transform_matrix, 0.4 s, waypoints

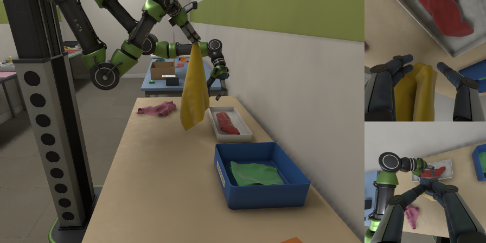R 551 -37 447, 61 22 -76, 1 -96 -27, 0, tips 0 -4 143, 12 -2 144, -12 5 146. L 648 22 176, -26 -20 -94, 61 -80 -1, 47, tips 0 33 145, 12 -32 147, -12 -32 147. Base. Camera 442 -1074 524, 5 91 -40, 100 -5 0
right matrix: 0.795 0.009 0.606 0.551 -0.158 -0.963 0.221 -0.037 0.586 -0.271 -0.764 0.447; gripper: 0.000; thumb: 0.000 -0.004 0.143; index: 0.012 -0.002 0.144; middle: -0.012 0.005 0.146
left matrix: 0.750 0.606 -0.264 0.648 0.574 -0.795 -0.195 0.022 -0.328 -0.005 -0.945 0.176; gripper: 0.047; thumb: 0.000 0.033 0.145; index: 0.012 -0.032 0.147; middle: -0.012 -0.032 0.147
base: 0.000 0.000 0.000

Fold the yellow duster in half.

right matrix: 0.795 0.009 0.606 0.551 -0.157 -0.963 0.221 -0.037 0.586 -0.271 -0.764 0.447; thumb: 0.000 0.020 0.128; index: 0.012 -0.019 0.134; middle: -0.012 -0.017 0.135
left matrix: 0.807 0.509 -0.298 0.630 0.481 -0.861 -0.169 -0.003 -0.342 -0.007 -0.940 0.165; gripper: 0.050; thumb: 0.000 0.034 0.145; index: 0.012 -0.033 0.147
